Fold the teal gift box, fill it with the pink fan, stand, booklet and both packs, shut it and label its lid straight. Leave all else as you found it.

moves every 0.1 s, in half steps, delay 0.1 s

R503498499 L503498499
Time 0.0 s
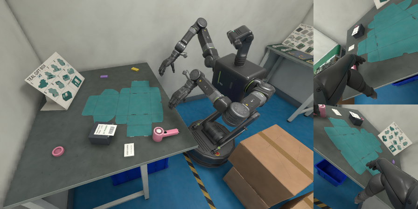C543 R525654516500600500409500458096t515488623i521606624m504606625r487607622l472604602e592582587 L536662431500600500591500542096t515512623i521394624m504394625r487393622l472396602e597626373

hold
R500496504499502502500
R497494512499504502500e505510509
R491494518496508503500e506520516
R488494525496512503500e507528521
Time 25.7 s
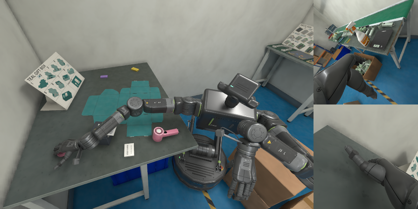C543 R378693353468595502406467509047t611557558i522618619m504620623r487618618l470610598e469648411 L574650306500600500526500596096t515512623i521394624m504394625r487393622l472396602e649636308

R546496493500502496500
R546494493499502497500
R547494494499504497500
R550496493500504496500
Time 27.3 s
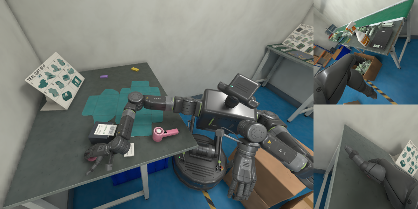C543 R424692346476597503404476513047t611557558i522618619m504620623r487619618l470610598e469647421 L574650306500600500526500596096t515512623i521394624m504394625r487393622l472396602e649636308

R564494491500500496500
R564494491
R564494491499502497500
R564496491500502496500
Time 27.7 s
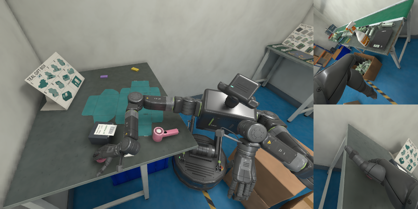C543 R436691344478597502404478514047t611557558i522618619m504620623r487619618l470610598e469647419 L574650306500600500526500596096t515512623i521394624m504394625r487393622l472396602e649636308

R549484495
R521462497501498498500
R506436492499492506500e499484497
R509418482499482515500e503480495
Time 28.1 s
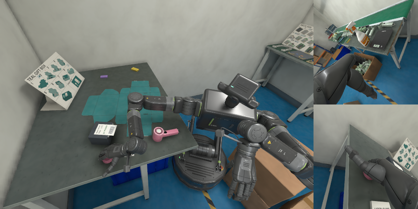C543 R442685343478597502403478512047t611557558i522618619m504620623r487619618l470610598e469645418 L574650306500600500526500596096t515512623i521394624m504394625r487393622l472396602e649635308

R520408472501474521500e504478491
R524404469502472523500e505474489
R518426476502478519500e503482490
R511458487499488511500
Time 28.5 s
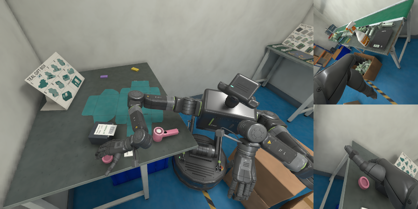C543 R446667337464593498407464495047t611557558i522618619m504620623r487619618l470610598e470640416 L574650306500600500526500596096t515512623i521394624m504394625r487393622l472396602e649636308

hold
hold
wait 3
R502498501
R500498500
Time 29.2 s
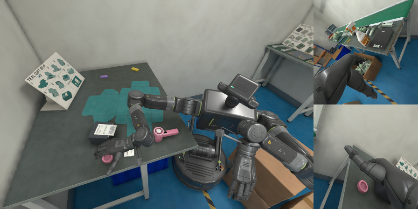C543 R446666336463593497407463494047t611557558i522618619m504620623r487619618l470610598e470641416 L574650306500600500526500596096t515512623i521394624m504394625r487393622l472396602e649636308

hold
hold
hold
Rt495479523i499488505m500488502r501489504l502495504
Rt479459544
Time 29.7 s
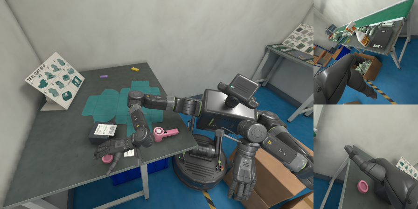C543 R445666336463593497407463494048t611553562i522615620m504618624r487616619l470609599e470641416 L574650306500600500526500596096t515512623i521394624m504394625r487393622l472396602e649636308

Rt452447555m500489502r501490503
Rt422454544l501499501
Rt428469523r500499500l501499501
Rt452484507m500499500l501500501
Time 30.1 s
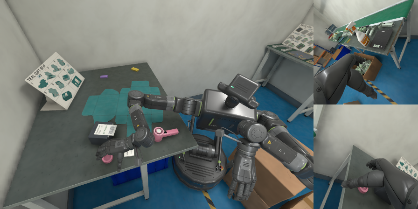C543 R445666336463593497407463494096t538495624i521606624m504607626r488607622l471605602e470641416 L574650306500600500526500596096t515512623i521394624m504394625r487393622l472396602e649636308

Rt481492500
hold
Rt495499500
R504498502
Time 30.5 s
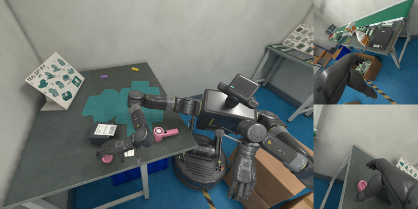C543 R445666336463593497407463494096t519488623i521606624m504606625r488607621l472604602e470641416 L574650306500600500526500596096t515512623i521394624m504394625r487393622l472396602e649636308

L502500501
R502498501e501492498
R502498501e502486501
Re503480499 L504498502e506492505
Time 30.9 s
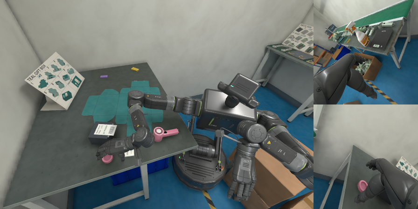C543 R445667336463593497407463494096t515488623i521606624m504606625r488607621l472604602e470639417 L574650306500600500527500596096t515512623i521394624m504394625r487393622l472396602e649635308

Re503480499 Le506494505
R502498501e503476499 Le508490506
R502500501502500501500e503474499 Le507490508
Re503470499 Le509486509
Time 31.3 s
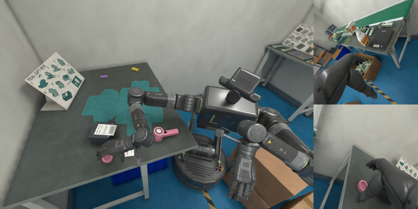C543 R445667336463593497407463494096t515488623i521606624m504606625r488607621l472604602e471635417 L574651306500600500526500596096t515512623i521394624m504394625r487393622l472396602e651633310

Re504466500 Le510484511
Re504464500 L502502501e510484511
R502498501e505460498 Le512480512
Re506460496 Le512482512
